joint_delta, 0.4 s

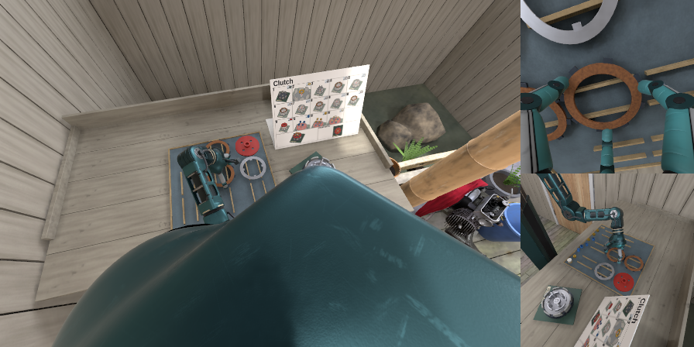R joints 26 16 90 -33 -83 -125, 436 -244 26, 0 0 -100, -10 99 0, 108, tips 0 -70 152, 51 29 152, -51 29 152. Torso joints 721. Base. Head -53 63. Camera 69 -50 776, 28 -36 -89, -79 -61 0

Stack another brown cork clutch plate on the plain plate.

R500505529501471483485t500513501i492495500m508495500 B500500500 E501500
